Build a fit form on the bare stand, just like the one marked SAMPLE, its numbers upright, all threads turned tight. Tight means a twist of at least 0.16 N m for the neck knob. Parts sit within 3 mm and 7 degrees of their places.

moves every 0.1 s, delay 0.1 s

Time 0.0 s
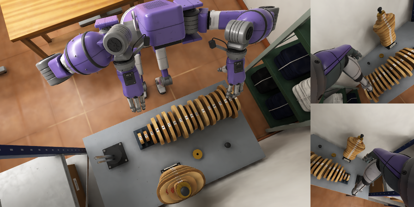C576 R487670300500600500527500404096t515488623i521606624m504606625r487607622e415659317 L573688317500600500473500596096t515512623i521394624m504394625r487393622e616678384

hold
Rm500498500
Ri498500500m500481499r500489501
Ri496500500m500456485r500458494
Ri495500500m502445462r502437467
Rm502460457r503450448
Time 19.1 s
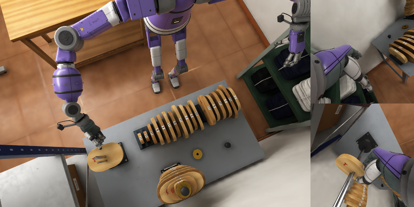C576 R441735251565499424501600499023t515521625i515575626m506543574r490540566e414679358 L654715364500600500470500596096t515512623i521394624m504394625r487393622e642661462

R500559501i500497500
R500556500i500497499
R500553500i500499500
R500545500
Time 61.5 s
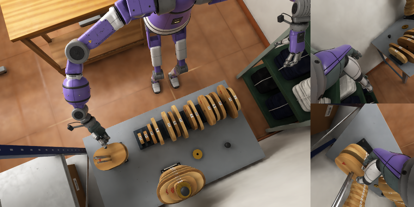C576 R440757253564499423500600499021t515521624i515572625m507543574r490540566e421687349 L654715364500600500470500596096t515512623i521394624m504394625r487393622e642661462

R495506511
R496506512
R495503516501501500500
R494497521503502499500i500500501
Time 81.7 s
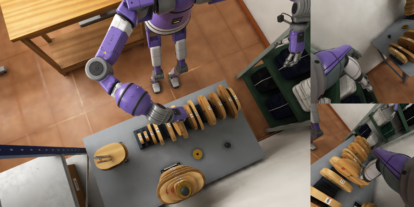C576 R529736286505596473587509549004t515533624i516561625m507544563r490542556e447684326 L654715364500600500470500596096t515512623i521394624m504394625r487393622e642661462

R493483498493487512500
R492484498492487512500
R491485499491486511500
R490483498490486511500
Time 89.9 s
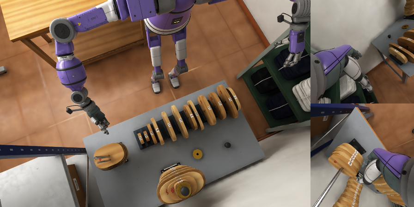C576 R441747271562500422500600500021t515522624i515572625m507543574r490540566e410674366 L654715364500600500470500596096t515512623i521394624m504394625r487393622e642661462

Rt500481502i502520502m498509530
Rt500473500i505524500m498536546
Rt501475497i504522497m498556539
Rt501484497i506514497m502549519
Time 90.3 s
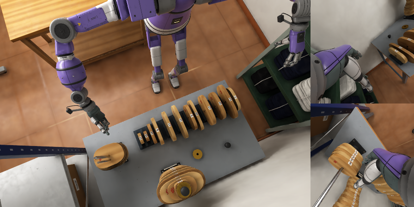C576 R441747271562500422500600500066t515499626i518595627m504564616r490540566e410674366 L654715364500600500470500596096t515512623i521394624m504394625r487393622e642661462

Rm502529503
Rm502512499
Ri501501500
hold
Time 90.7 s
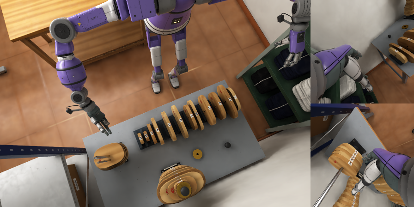C576 R441747271562500422500600500096t515488623i523606624m506605625r490540566e410674366 L654715364500600500470500596096t515512623i521394624m504394625r487393622e642661462

hold
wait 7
R512499505501501499500t499506502i500498501m500498500
R524499510503502499500t499512502i500492501m500493500e498495505
R528499512505503498500t500515501i500488501m500488500e498496505
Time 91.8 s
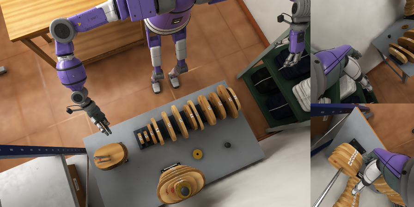C576 R442747271562500421500600500096t515489623i523604625m506606625r490540566e410674366 L654715364500600500470500596096t515512623i521394624m504394625r487393622e642661462

R524500510505504498500t500511500i501489500m500488500e498501507 Le501502500
R522500509505504498500t500508499i501491499m500488500e499501506
R524499508505504498500t500510500i500490500m500488500
R523500508505504498500t500514500i500489500m500488500
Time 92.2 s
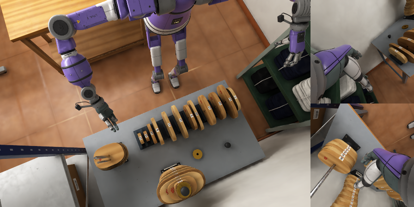C576 R452747276558504419503600507071t515505625i524590626m506591625r490540566e409673369 L654715364500600500470500596096t515512623i521394624m504394625r487393622e642662462

R518501508505503498500t500512500i500488500m500488500
R515499505504503498500t500510500i500489500m500488500
R514499505504503499500t500509500i500488500m500488500
R514499504504503499500t500508500i500494500m500495500e501500498 Le499498500
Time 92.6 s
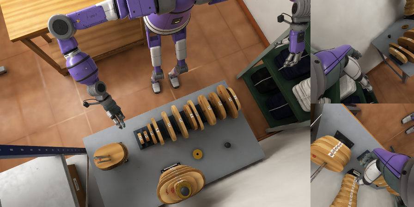C576 R460747279555508417506599513042t515519625i524575626m506575625r490540566e409672368 L655715364500600500470500596096t515512623i521394624m504394625r487393622e642662462

R514498503503503499500t500503500i500495500m500495500
R515504506504503499500m500499500
R513493503502504499500t500505499i499495499m500495499r500500499
R514501506504503499500t500501500i500500499m500499500r500499500
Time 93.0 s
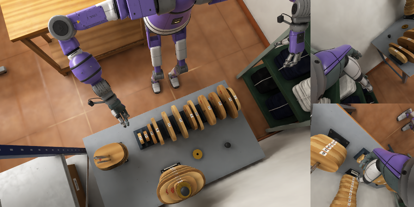C576 R465747280552511415509598518028t515525625i524567626m506568625r490540566e409672368 L655715364500600500470500596096t515512623i521394624m504394625r487393622e642661462

R526501508507505497500t500501500i500501500r500499500
R542500513511508496500r500500501
R554498516513511495500
R556497517514512494500
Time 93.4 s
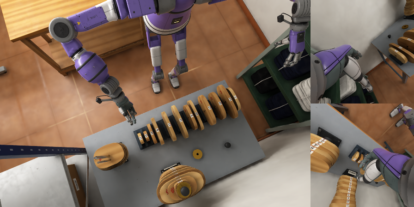C576 R476747284546518413513595527025t515527624i524567625m506567625r490540566e410674365 L654715364500600500470500596096t515512623i521394624m504394625r487393622e642661462

R556498516515511493500
R557498516515511493500
R556499516515511494500
R557499516515512494500
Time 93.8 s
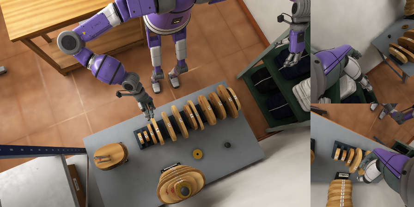C576 R498747291534532412527587542025t515527624i524567625m506567625r490540567e417682354 L654715364500600500470500596096t515512623i521394624m504394625r487393622e642661462

R555498516515512494500
R556498516516512494500e541523465
R555498515516511494500e544520467
R554499514515511494500e546519471
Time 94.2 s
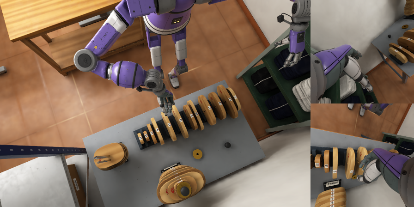C576 R521747299522549416542573554025t515527624i524567625m506567625r490540567e432694340 L654715364500600500470500596096t515512623i521394624m504394625r487393622e642661462

R555499515515511493500e549520475
R555498515515512493500e550517480
R554498515515511494500e551516484
R555498515515511494500e551514488
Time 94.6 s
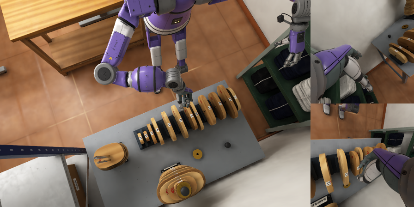C576 R543747305514565425557556560025t515527624i524567625m506567625r490540567e452701329 L654715364500600500470500596096t515512623i521394624m504394625r487393622e642661462

R554499514515511494500e550513492
R555498514514511493500e550511495
R556499515514511493500e550511499
R555499515515511494500e550510502
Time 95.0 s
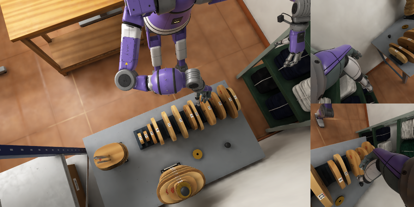C576 R563747311509577437568541561025t515527624i524567625m506567625r490540567e474707326 L654715364500600500470500596096t515512623i521394624m504394625r487393622e642661462

R555499515515511494500e549508505
R555500514514511494500e548506508
R555501514513511493500
R556503514513510493500
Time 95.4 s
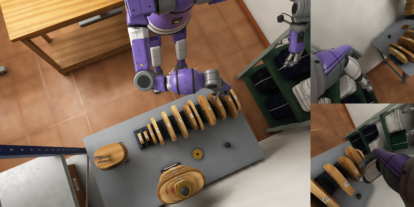C576 R588747319507589456582520554025t515527624i524567625m506567625r490540567e494710328 L654715364500600500470500596096t515512623i521394624m504394625r487393622e642661462

R553508513512510494500e543501515
R551511511512509494500e540491510
R537515507508507496500e527488505
R523518502505504497500e516491502
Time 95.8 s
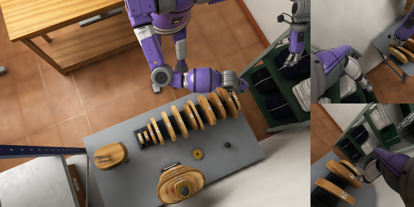C576 R610750326509596472590505544025t515527624i524567625m506567625r490540567e513709334 L655715364500600500470500596096t515512623i521394624m504394625r487393622e642661462

R509515498502502498500e505496501
hold
hold
hold
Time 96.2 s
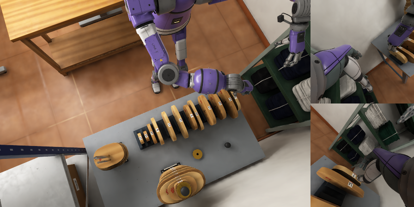C576 R617755327510597477592500540025t515527624i524567625m506567625r490540567e518707334 L654715364500600500470500596096t515512623i521394624m504394625r487393622e642661462

hold
hold
R500508500e500499499
R500516500e501498499
R500520499e502497499
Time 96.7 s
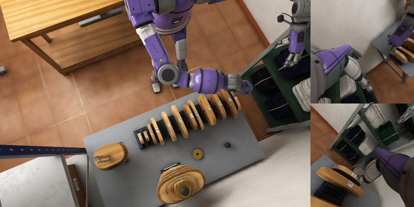C576 R616756327510597476592500540025t515527624i524567625m506567625r490540567e517707334 L654715364500600500470500596096t515512623i521394624m504394625r487393622e642661462

R501519498t500503500i500497500m500497500e503497500
R501520497t500505500i500495500m500495500e504501502
R501519497t500505500i500495500m500495500e504504505
R501516497t500505500i500494500m500495500
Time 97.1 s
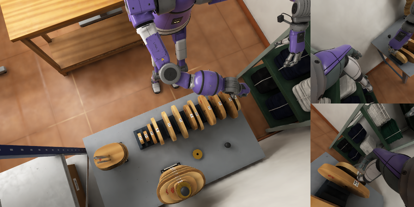C576 R617764326510597476592500540020t515529624i524565626m506564625r490540567e518706334 L654715364500600500470500596096t515512623i521394624m504394625r487393622e642661462

R501513498t500502500i500494500m500495500
R501511499i500499499m500499499r500500499
R500509499t501512496i499496498m500496497r500500498
Rt503522492i498492497m500492496r500500497
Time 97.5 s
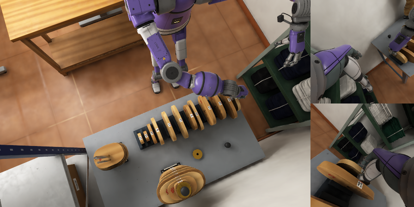C576 R617770325510597476591500540015t515530625i524560626m506560626r490540566e520708337 L654715364500600500470500596096t515512623i521394624m504394625r487393622e642661462

R499502499t503527489i498488496m499489495r500500497
Rt503525490r500500497
R499500500m499488495r500500497
R499492500r500500497
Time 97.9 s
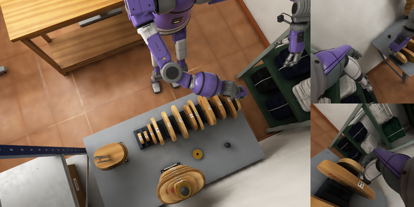C576 R617771325511597476592500540013t515533624i524561625m506561625r490540563e520708337 L654715364500600500470500596096t515512623i521394624m504394625r487393622e642661462

R500481500r500500497
R501463499
R500450500r500501497e494471481
R500442500499499501500e497463480
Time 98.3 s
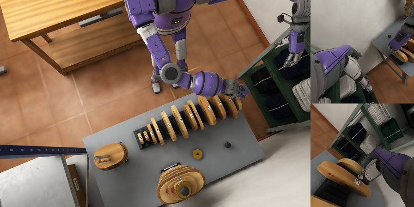C576 R617764325510597477592500540013t515533624i524561625m506561625r490540559e519705334 L654715364500600500470500596096t515512623i521394624m504394625r487393622e642661462

R498443499499497503500e500463484
R492448497497492507500r500501499e502461487
R484456494495488511500e501457488
R478466492493486513500e500464492
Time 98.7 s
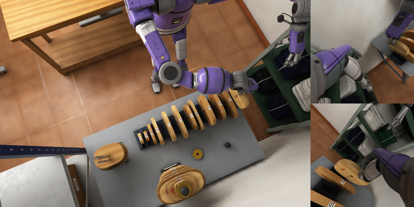C576 R615741324507596474589505545013t515534624i524561625m506561625r490541557e518690327 L655715364500600500470500596096t515512623i521394624m504394625r487393622e642661462

R475475491493486512500r500501499e498473494
R474480490492486512500
R473484490491486512500
R470484489490486512500
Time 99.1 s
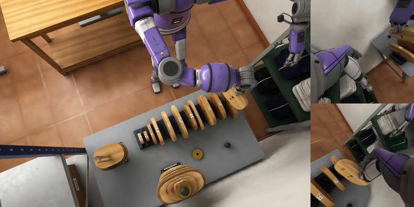C576 R605729320497593464576525560013t515534624i524561625m506561625r490543556e517677324 L654715364500600500470500596096t515512623i521394624m504394625r487393622e642661462

R467484488490486511500
R465485488490486510500
R464486487490486510500
R462487486489486510500
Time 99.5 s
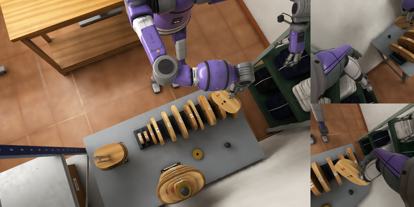C576 R592722315493586450558544568013t515534624i524561625m506561625r490543556e511670321 L654715364500600500470500596096t515512623i521394624m504394625r487393622e642661462

R462487486488486509500e475489493
R462487487488487508500e472491494
R461487486487487507500
R458486485486486507500
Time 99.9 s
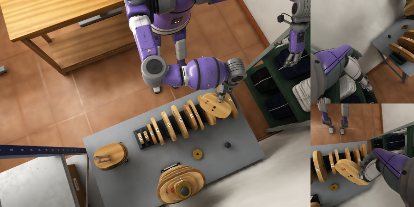C576 R577717308495576435538562569013t515534624i524561625m506561625r490543556e501665318 L654715364500600500470500596096t515512623i521394624m504394625r487393622e642661462

R457487485487486506500
R457486485487487505500
R455486484486487505500
R453485483486486504500
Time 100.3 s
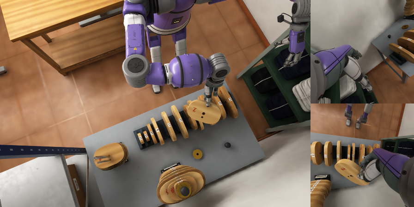C576 R560711301504561421519577561013t515534624i524561625m506561625r490543556e484660316 L654715364500600500470500596096t515512623i521394624m504394625r487393622e642661462

R451484482486486504500
R449484481486487503500e440493515
R447484480485487502500
R447483480486487501500t503524491i498487495
